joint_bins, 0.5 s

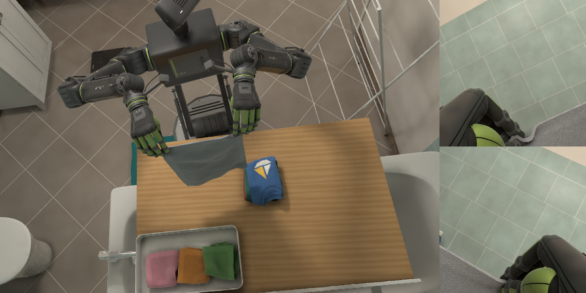R joints 129 40 -85 96 57 -63 67, 574 -121 1354, 70 20 -68, 70 -1 72, 0, tips 17 44 125, 23 54 127, 5 49 127, -13 47 122, -27 49 109. L joints 105 32 -52 96 46 -75 55, 574 98 1353, 68 -30 -67, -70 1 -72, 0, tips 15 -39 124, 21 -52 126, 3 -48 125, -12 -47 121, -28 -49 109. Torso joints 360. Base. Camera 984 51 2248, -39 -1 -92, 23 97 -11

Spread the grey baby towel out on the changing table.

127 126 127 125 127 129 128 0 128 128 128 128 128 128 128 128 128 128 128 128 128 128 128 127 128 128 126 128 130 127 0 128 128 128 128 128 128 128 128 128 128 128 128 128 128 128 128 48 74 104
